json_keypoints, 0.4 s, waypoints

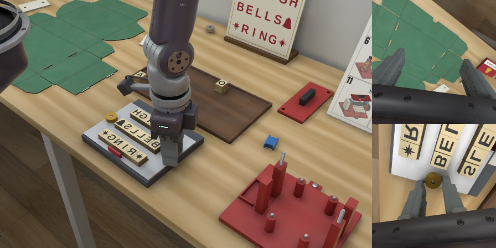R 243 -366 835, 0 0 -100, 100 7 0, 30. L 459 198 1052, 0 0 -100, 0 100 0, 94. Base. Camera -277 -563 1396, 71 23 -66, 30 -95 -1
{"right": {"points": [242.9, -366.3, 955.0, 217.5, -368.1, 835.0, 267.8, -364.6, 834.9]}, "left": {"points": [459.0, 197.8, 1172.1, 458.7, 254.9, 1052.2, 458.7, 140.9, 1052.0]}, "base": [0.0, 0.0, 0.000]}

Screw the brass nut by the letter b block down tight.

{"right": {"points": [245.6, -365.8, 955.3, 228.6, -371.6, 835.4, 261.6, -360.0, 835.3]}, "left": {"points": [458.6, 197.3, 1172.3, 458.5, 254.4, 1052.4, 458.5, 140.4, 1052.3]}, "base": [-0.1, 0.0, 0.000]}
